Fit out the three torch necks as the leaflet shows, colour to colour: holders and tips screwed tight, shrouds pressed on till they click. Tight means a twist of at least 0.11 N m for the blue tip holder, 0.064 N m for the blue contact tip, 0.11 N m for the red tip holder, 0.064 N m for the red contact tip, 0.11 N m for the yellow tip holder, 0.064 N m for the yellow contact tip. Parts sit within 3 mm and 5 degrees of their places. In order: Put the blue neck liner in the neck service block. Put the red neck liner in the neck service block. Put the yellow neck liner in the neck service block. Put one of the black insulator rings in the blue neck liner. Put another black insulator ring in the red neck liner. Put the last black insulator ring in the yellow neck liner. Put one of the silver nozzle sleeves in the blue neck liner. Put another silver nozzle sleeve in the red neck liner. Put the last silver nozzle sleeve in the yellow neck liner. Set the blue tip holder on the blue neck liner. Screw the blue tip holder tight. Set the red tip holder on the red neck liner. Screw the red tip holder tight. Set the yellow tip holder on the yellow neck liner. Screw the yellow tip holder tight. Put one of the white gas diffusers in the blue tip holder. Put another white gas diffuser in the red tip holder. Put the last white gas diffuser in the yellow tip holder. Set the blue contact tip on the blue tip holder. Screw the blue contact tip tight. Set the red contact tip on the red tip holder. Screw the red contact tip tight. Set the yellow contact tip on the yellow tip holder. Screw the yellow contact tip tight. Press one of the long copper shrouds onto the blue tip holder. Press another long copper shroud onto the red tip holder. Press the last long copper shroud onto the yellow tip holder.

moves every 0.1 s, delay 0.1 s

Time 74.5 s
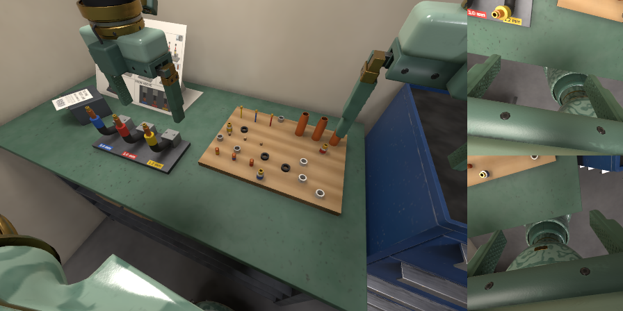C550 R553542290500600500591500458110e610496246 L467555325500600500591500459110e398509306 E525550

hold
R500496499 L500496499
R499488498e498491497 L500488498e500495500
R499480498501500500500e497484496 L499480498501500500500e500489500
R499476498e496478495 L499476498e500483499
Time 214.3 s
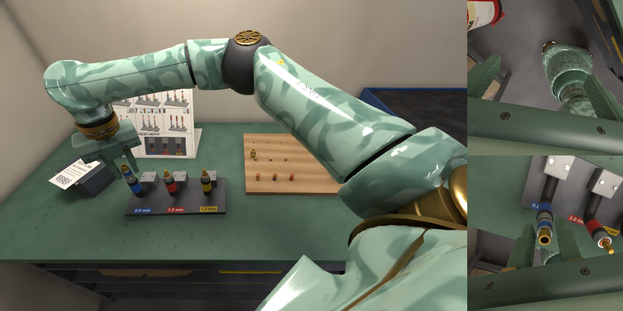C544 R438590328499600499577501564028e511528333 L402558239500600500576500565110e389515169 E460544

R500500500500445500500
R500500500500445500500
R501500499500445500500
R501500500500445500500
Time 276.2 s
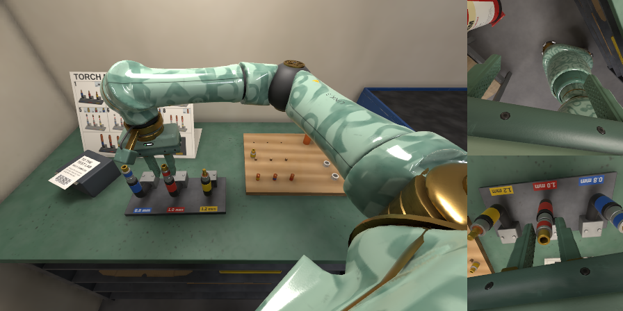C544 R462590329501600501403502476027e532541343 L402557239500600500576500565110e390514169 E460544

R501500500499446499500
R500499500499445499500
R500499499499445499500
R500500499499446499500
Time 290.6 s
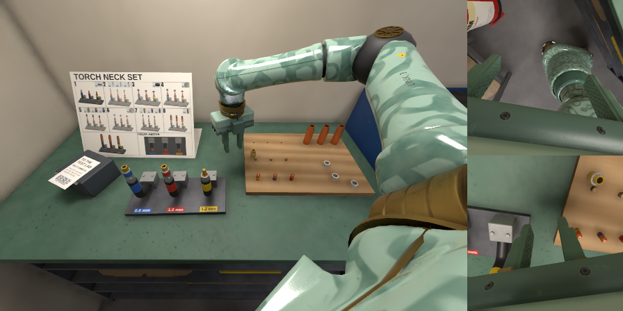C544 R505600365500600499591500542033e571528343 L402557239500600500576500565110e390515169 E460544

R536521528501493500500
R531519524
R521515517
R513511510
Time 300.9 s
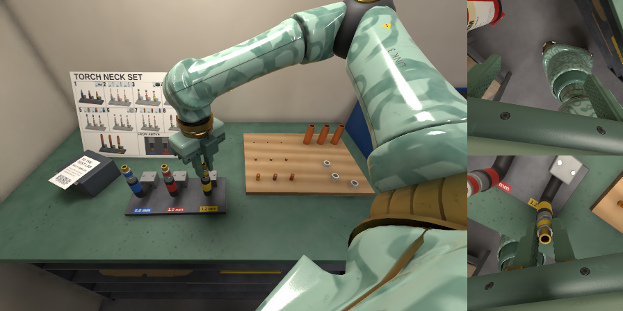C544 R486589330500600500569500572019e555516342 L402557239500600500576500565110e390514169 E460544

R501501501501552500500e495484494
R501500501502551500500e497492497
R502500501502551500500
R502500501501551500500
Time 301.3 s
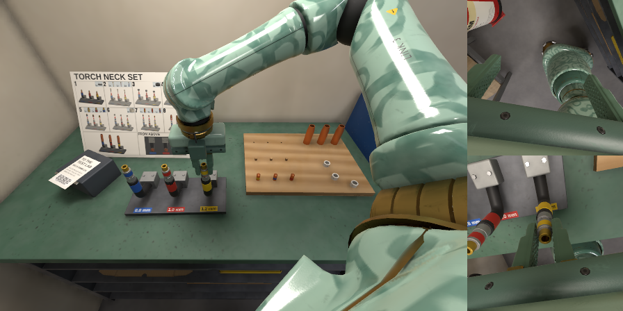C544 R486589330500600500600500505019e554510340 L402557239500600500576500565110e390514169 E460544

R502500501501548499500
R502500501501531499500
R502500501500512500500
R502500501500502500500
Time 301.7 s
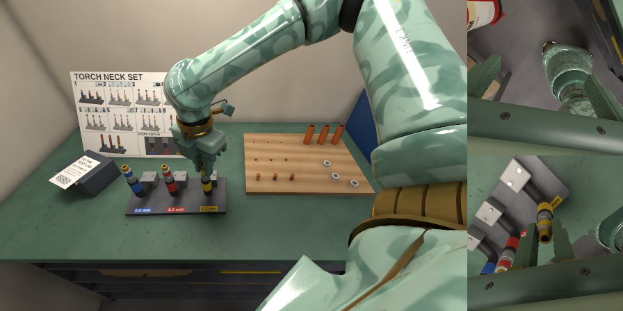C544 R486589330500600501583500445019e552505338 L402557239500600500576500565110e390514169 E460544

hold
R501499500500500500500
hold
hold
hold
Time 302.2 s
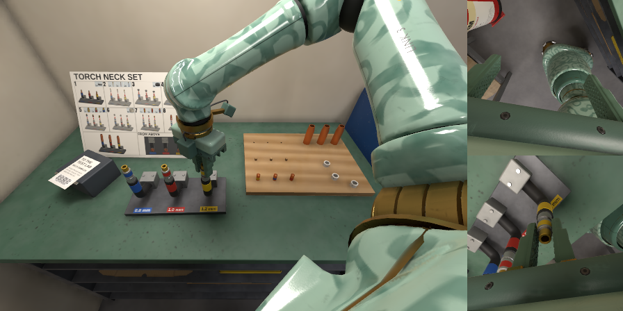C544 R486589330500600500582500443019e552505338 L402557239500600500576500565110e390514169 E460544

R501499500500500500500
hold
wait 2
R501499500500495500510
R501500500500476499509
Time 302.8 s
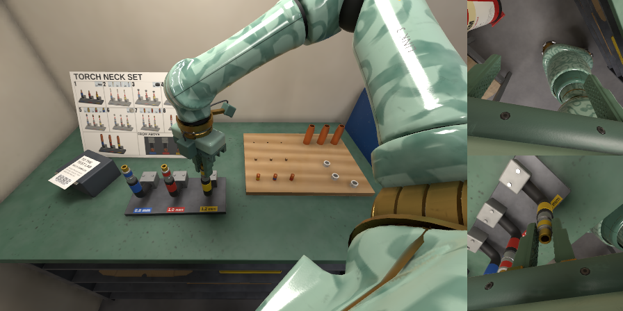C544 R486589330500600500582500443019e552505338 L402557239500600500576500565110e390514169 E460544

R502500500500456499500
R501501500500446499500
R501500500500444499500
R500500500499445499500
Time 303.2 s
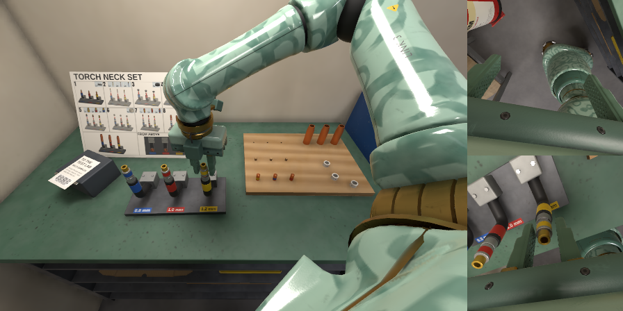C544 R486590330500600501600500492028e553510340 L402557239500600500576500565110e390514169 E460544

R500500500499445500500
R500500500499445500500
R500500499499444499500
R500500499499444499500
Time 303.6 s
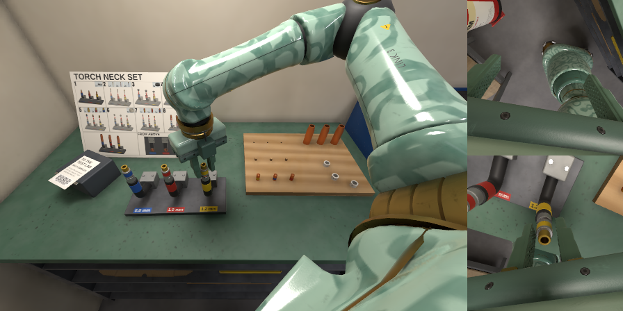C544 R486590330500600501575499566028e555517343 L402557239500600500576500565110e390514169 E460544

R500500500500445500500
R501499500500445500500
R501499500499445499500
R500500499499445499500
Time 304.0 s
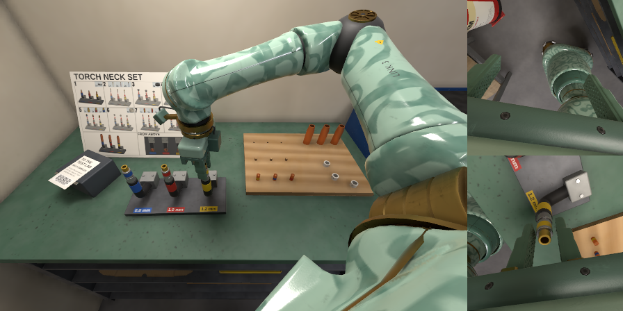C544 R486590330500600501515499599028e556523344 L402557239500600500576500565110e390514169 E460544

R499500499500444499500
R500500500500444500500
R500499500499445500500
R501500500499445499500
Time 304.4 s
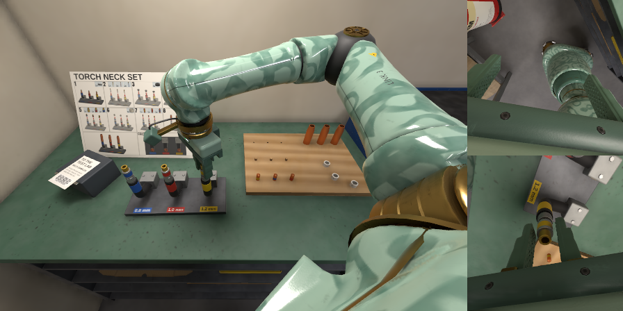C544 R486590330500600501439499579028e557529345 L402557239500600500576500565110e390514169 E460544

R500500499500445499500
R500500499500444499500
R500500500499445500500
R501500500499445500500
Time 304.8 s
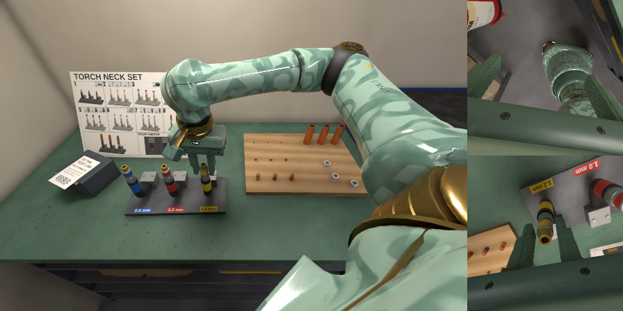C544 R486590330500600501401500511028e557535346 L402557239500600500576500565110e390514169 E460544

R501500500500444499500
R500499499500444499500
R499499499499445499500
R500500500499445499500
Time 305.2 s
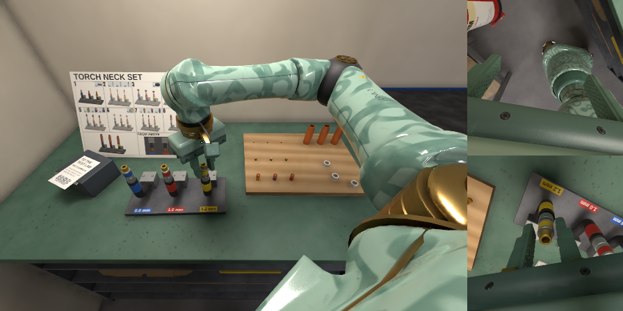C544 R486590330500600501430501428028e556541346 L402557239500600500576500565110e390514169 E460544

R501500500500444500500
R501500500500445500500
R500500500499445499500
R500500500499445499500
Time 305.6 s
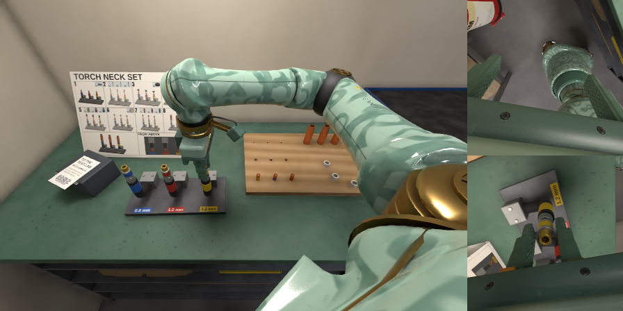C544 R486590330500600501502501400028e556547346 L402557239500600500576500565110e390514169 E460544

R500499500499448499500
R500499499500464500500
R500500499500487500472
R500500500500518500500
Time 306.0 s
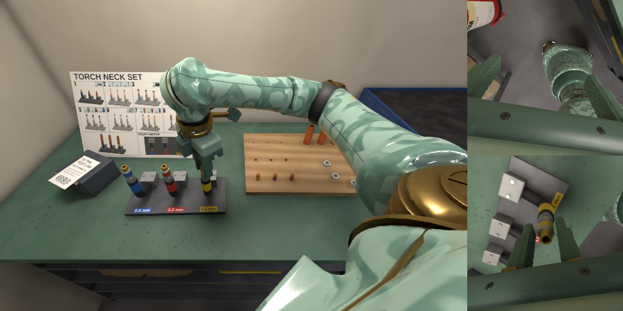C544 R486589330500600500563500422028e555552345 L402557239500600500576500565110e390514169 E460544

R500500500501543500500
R501499500501554501500
R501499499501556501500
R501499499500555501500
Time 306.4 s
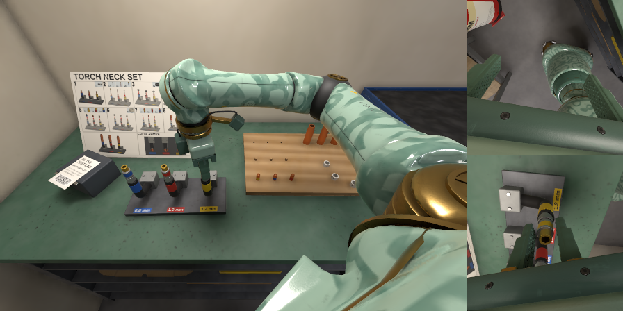C544 R486590330501600501533500406028e556548346 L402557239500600500576500565110e390514169 E460544

R500500500500556501500
R501500500501556501500
R501500500501556501500
R501500500501556500500
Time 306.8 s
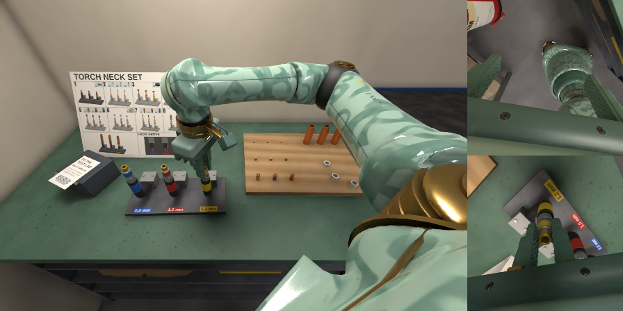C544 R486590330500600500447500415018e556542346 L402557239500600500576500565110e389514169 E460544

R501500500501556500500
R501500500502556500500
R501500500502555500500
R501500500501556500500
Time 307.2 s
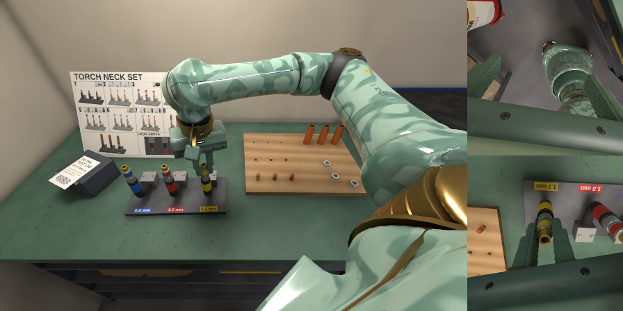C544 R486590330500600500402500480018e557536346 L402557239500600500576500565110e390514169 E460544

R501500500501556500500
R501500500501555500500
R501500500501555500500
R501500500501556500500
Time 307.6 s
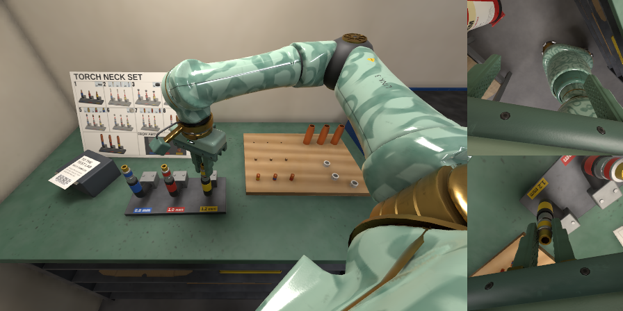C544 R486590330500600501418500557018e557530345 L402557239500600500576500565110e390514169 E460544

R501500500501556501500
R501500500501556501500
R501500500501556500500
R501500500501555500500
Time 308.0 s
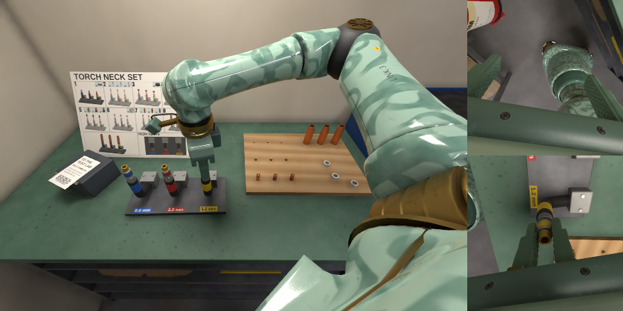C544 R486590330500600500485500599018e556525345 L402557239500600500576500565110e390514169 E460544

R501500500502555500500
R501500500502556500500
R501500500502556500500
R501500500502555500500
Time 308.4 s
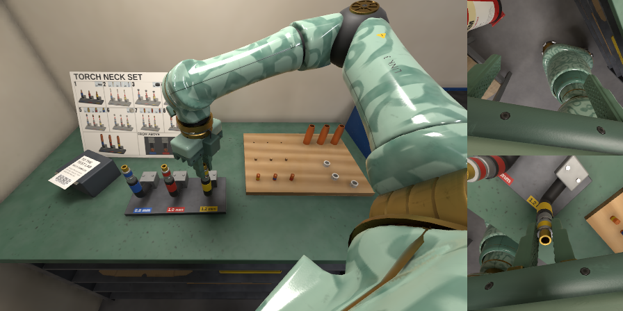C544 R486590330500600500561500579018e555519343 L402557239500600500576500565110e390514169 E460544

R501500500501555500500
R501500500501556500500
R502500500501556500500
R502500500502556500500e492479491
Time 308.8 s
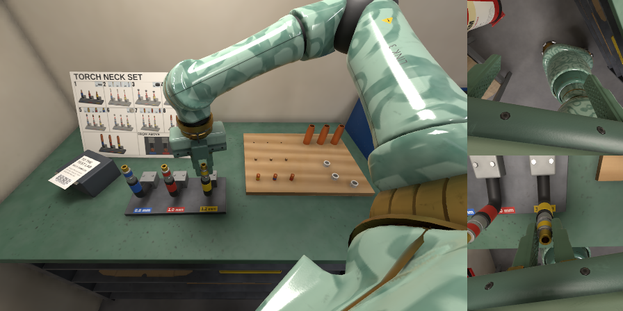C544 R486590330500600500599500511018e554513341 L402557239500600500576500565110e390514169 E460544

R502500500502552499500
R502499500501534499500
hold
hold
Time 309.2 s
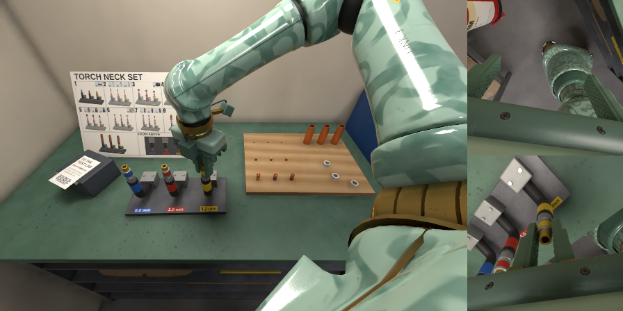C544 R486590330500600500584500445018e552506338 L402557239500600500576500565110e390514169 E460544

hold
R501499500500500500500
hold
hold
hold
